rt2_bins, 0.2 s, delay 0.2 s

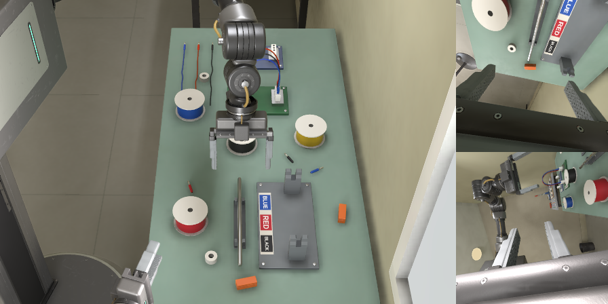R 460 -152 245, 0 100 4, 0 4 -100, 40. L 553 140 234, 10 -33 -94, 95 30 0, 110. Base. Camera 822 -816 1358, -20 64 -74, 95 30 0

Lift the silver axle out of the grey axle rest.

0 128 128 128 128 128 128 161 128 128 95 128 128 128 99 128 128 128
